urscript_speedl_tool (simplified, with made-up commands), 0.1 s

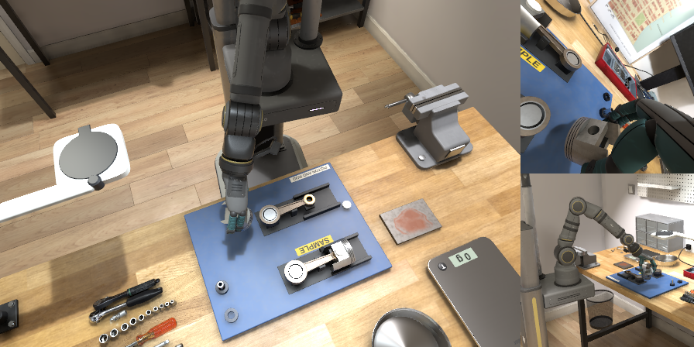R -73 660 292, -22 98 1, 1 1 -100, 50, tips 13 7 105, 20 69 105, 5 69 105. Base. Camera 766, -2 86 51, 100 3 0

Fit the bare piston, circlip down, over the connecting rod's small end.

speedl(in_tool([0.100, -0.031, -0.004, -0.01, 0.64, -0.17]), a=5)
rq_move(145)
set_thumb([0.000, 0.000, 0.000])
set_index([0.000, 0.000, 0.000])
set_middle([0.000, 0.000, 0.000])
set_base([0.000, 0.000, 0.00])
